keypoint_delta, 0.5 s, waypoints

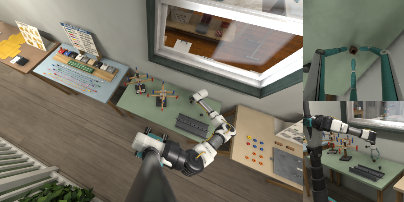R 490 1139 469, 6 99 16, 35 -17 92, 48, tips 0 -31 200, 26 15 199, -26 15 199. Base. Camera 1180, 0 92 38, 100 1 0

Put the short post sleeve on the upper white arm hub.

R500515501501500504498502496t500501500i499499500m501500500 B500500500
